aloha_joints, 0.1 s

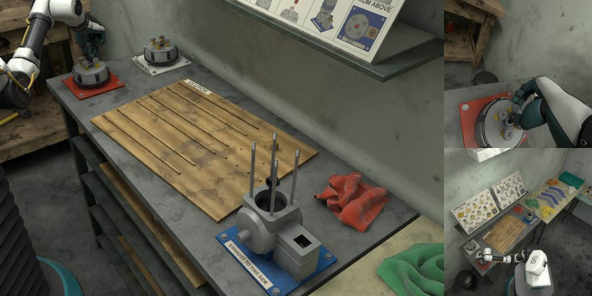R joints 17 6 98 3 -78 5, 530 -271 98, 1 0 -100, 100 -8 1, 18, tips 15 30 125, 24 63 125, 6 63 126, -10 40 66, -22 40 59. Torso joints 449. Base. Camera -761 -871 759, 78 10 -61, 13 -99 0
[0.305, 0.104, 1.715, 0.050, -1.368, 0.088, 0.19, 0.015, 0.030, 0.125, 0.024, 0.063, 0.125, 0.006, 0.063, 0.126, -0.010, 0.040, 0.066, -0.022, 0.040, 0.059, 0.449, 0.000, 0.000, 0.000]

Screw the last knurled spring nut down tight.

[0.304, 0.106, 1.716, 0.052, -1.369, 0.090, 0.13, 0.015, 0.036, 0.125, 0.024, 0.059, 0.126, 0.006, 0.057, 0.126, -0.010, 0.041, 0.066, -0.021, 0.039, 0.060, 0.449, 0.000, 0.000, 0.000]
